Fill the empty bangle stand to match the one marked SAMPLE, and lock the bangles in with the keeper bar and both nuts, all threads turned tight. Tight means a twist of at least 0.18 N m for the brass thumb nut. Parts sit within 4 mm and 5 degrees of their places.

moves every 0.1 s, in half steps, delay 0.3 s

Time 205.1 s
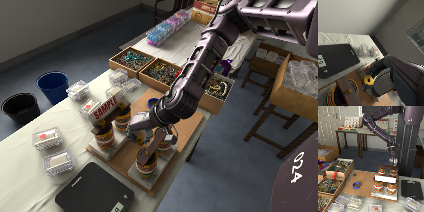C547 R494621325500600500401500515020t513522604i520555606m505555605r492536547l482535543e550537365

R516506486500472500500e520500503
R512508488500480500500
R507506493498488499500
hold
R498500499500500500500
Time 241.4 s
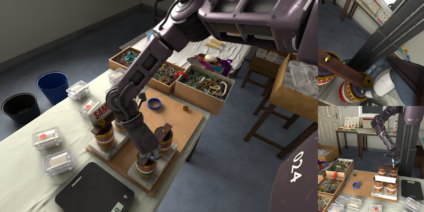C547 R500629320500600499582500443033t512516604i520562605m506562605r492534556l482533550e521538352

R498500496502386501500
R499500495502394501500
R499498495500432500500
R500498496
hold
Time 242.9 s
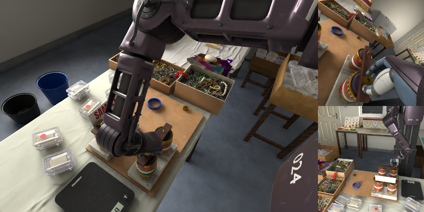C547 R499629320500600500582500557023t512521605i520557606m506556606r492534556l482533550e503533336

R501500498500614500500t502511497r500500497l501500498
R501498498500614500500t503512497i499492498l501500498
R501498498499616502500r500500498l500500498
R502500497499616502500r500500498l500500498
R504500498499614502500e584510551
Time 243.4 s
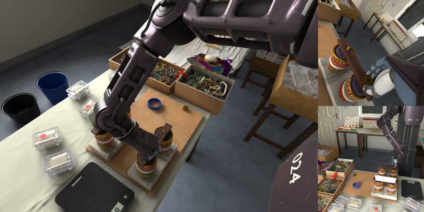C547 R499630320500600501597500477020t511522604i520555606m506555605r492534552l482533548e511537344

R504498498500614500500i498493498m499496498r500500498l500500498
R504498498500616500500
R502500497499616502500
R502498497499614502500t504512497r500501499l500501499
R502498497499614502500
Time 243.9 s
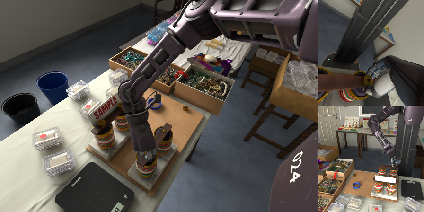C547 R499630320500600501529500404020t511522604i520555605m505555605r492533549l482533545e530539357

R501498494499606502500
R501496494499588502500e467454501
R501496494499566502500m500497499r499501499l500501499e484480500
R502498497501556498500e506502501
R503498495500554500500e521514504
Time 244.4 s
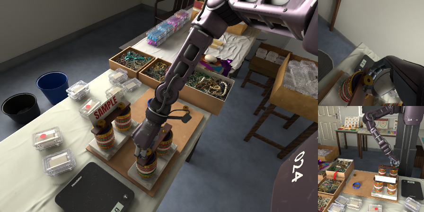C547 R499630320500600500441500419020t511522604i520555605m505554604r492534548l482534544e542533364

R501498494500568500500e540534503
R501498494500590500500t503513496r500501499e561560500
R503498495502604501500e558578489
R503498495502606501500
R501498494500578500500
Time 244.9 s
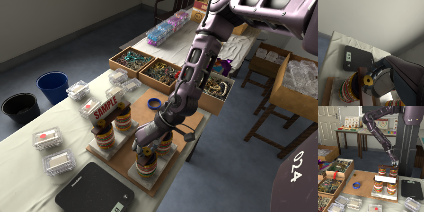C547 R499630320500600499406500466020t511521604i520554605m505554604r491535547l481535543e543534364

R500498496500536500500
R500498496
hold
R500498496500500500500
hold
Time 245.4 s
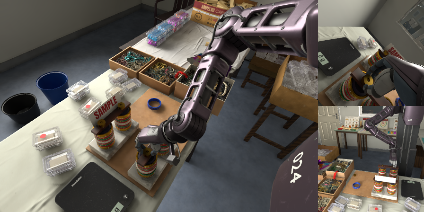C547 R499630320500600500407500538020t511523604i520556606m505555604r491536547l481535543e550548360

Rt503508498i499494498m500497499
Rt501502500i500498500m500499500
R500498496500490500500t500499500i500501500m500501500
R500498496500454500500t500497500i500503500m500503500
R500500496500418500500t500495500i500505500m500505500
R501500498500402500500e516456519
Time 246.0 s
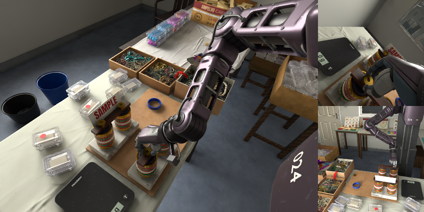C547 R499630320500600500407500538021t511522604i520556606m505556605r491536547l481535543e550548360

R500498500500398500500t500498500
R498498499500398500500t501499500i500502499r500499503l500499503
R498498499500398500500m501501500l500499502
R497498498500398500500r500499506l500499503
R497498501500396500500r500499503l501498503
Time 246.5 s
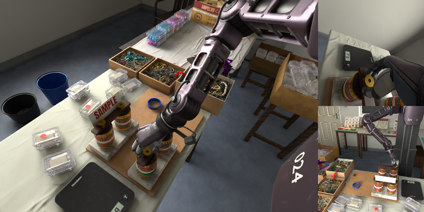C547 R499630320500600500404500471031t511518604i520561606m505561605r491536547l481535543e552539364

R500498500501396498500r500500502l501498503e420476474
R500500500501396498500i500499500r500500502l501499503e438498474
R501500498501398498500e456520476
R501500498501398498500r500500502e470534477
R500500500503398499500l500500501e475542475
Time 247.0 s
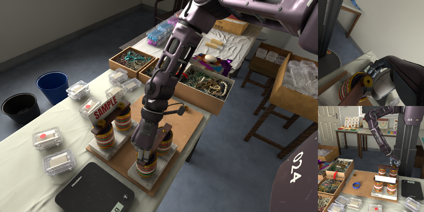C547 R499629320499600500476499403032t512517604i520563605m505562605r491534552l482532548e533529361

R498502499503398499500r500500501e469540470
R499502497503398499500e461532464
R498500496503408499500
R498500496503444499500
hold
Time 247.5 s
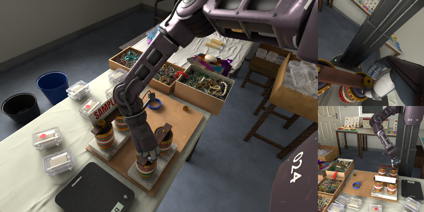C547 R499629320500600499563500423032t512517604i520562605m506562605r492534555l482532550e524537355

hold
R499498497500500500500
R499500497t500504501i500496501m500496501
hold
R501500498500502500500t500504500i500495500m500495500
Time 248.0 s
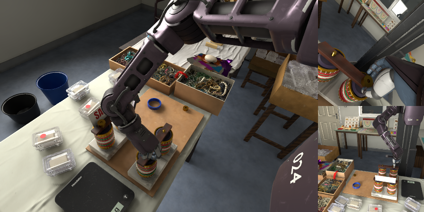C547 R499630320500600500586500448032t512517604i520562605m505562605r491534555l482532550e518539350

Rt501500500i500493500m500494500
R502500497500504500500i500494500m500494500
R502500497502508501500i500494500m500499500
R499500497502524501500t501512498i499496499m500496498
R498500499500538500500t502522494i498493497m499492496r500500498l500501498
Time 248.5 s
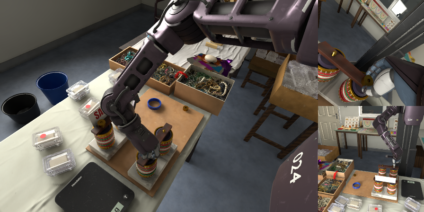C547 R499630320500600500585500448024t512519605i520555606m506556606r491534555l482532550e518539350

R498500499499546502500t501522493i498492496m499491496l501500498
R499498497500546500500t501519494r500500498l501500498
R500498496500546500500t501517495r500500498l501500498
R500498496500546500500r500500498
R500498496500546500500r500500498l500500498
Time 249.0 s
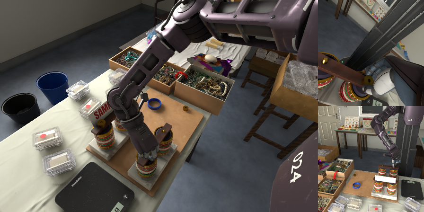C547 R499630320500600500567500425019t512522604i520554605m505555605r492534553l482533548e523539353

R499498497499544502500
R499498497499542502500t502518494r500500498l500500498
R499498497500542500500
R499498497500544500500
R499498497500544500500r500501498l500501499
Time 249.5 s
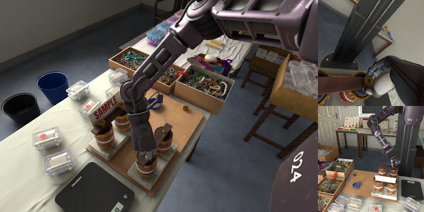C547 R499630320500600500531500405019t512522604i520554605m505555605r492534551l482533545e531539358

R499498497500542500500
R499498497500542500500
R499498497500542500500t504520493i498491497m500489495r500501499l500501499
R499498497502540501500t505523492i498490497m500488495
R499498497502532501500t506525491i498488496m499486494
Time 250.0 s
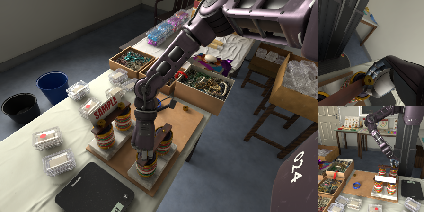C547 R499630320500600500493500400019t511522604i520553605m505555605r492535548l482534544e539538361

R498498499499522502500
R498498499499516502500i498489496
R498498499500514500500t507525491
R498498499500514500500
R498498499500514500500
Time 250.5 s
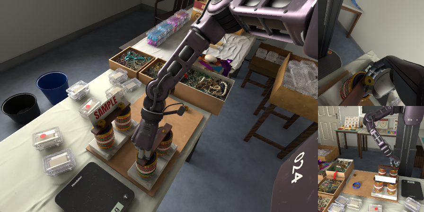C547 R499630320500600500465500406019t509522604i520552605m505555605r492536547l482535543e543537363

R498498499500514500500t509525491
R498498499500514500500
R498498499502516501500
R498498499502516501500
R497498501500514500500t511525490
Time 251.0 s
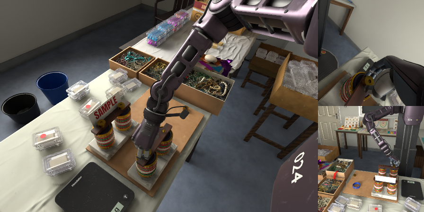C547 R500630320500600500453500412018t508522604i520552605m505555605r492536547l482535543e544536364

R497498501500514500500
R499500497500498500500
hold
hold
hold
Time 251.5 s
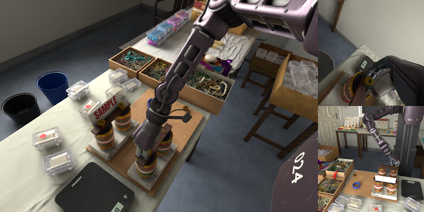C547 R500630320500600500444500417018t509523604i520552605m505556605r492536547l482535543e543534364

hold
R500498500502504501500t510529488i497488495m500483492
R500498500500508500500t511533485i497486494m500481491
R500500500500512500500t511533484i497485494m499481490
R500500500500512500500t511534484m497481490
R500498500
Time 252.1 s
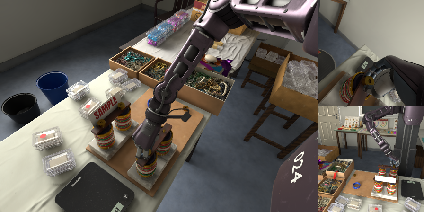C547 R500630320499600500446500416018t510523604i520552605m505555605r492536547l482535543e544534364

hold
hold
Rt508526490i499488496m501485493
Rt503509498i500496499m500495498
Rt500499500i500501500m499501500
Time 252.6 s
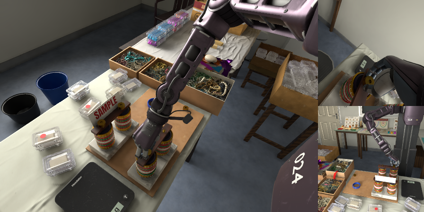C547 R500630320499600500441499419018t511523604i519552605m504555605r492536547l482535543e543533364

Rt500497500i499503500m499503500
Rt500495500i499505500m499504500
Rt501490500i499511500m500509500r500500501l500500502
Rt501493501i500511500m501506500r500498505l500499503
Ri501507500r500500504l501498505
Rt501500500i501501500r500499502l500499503
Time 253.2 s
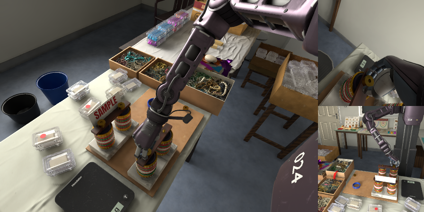C547 R499630320499600500441499419027t511519604i519557605m504560606r492536547l482535543e543533364

Rr500500502l500500503
hold
Rr500500503
Rl500500501
hold
R499496497r500500501l501499501
R499482497
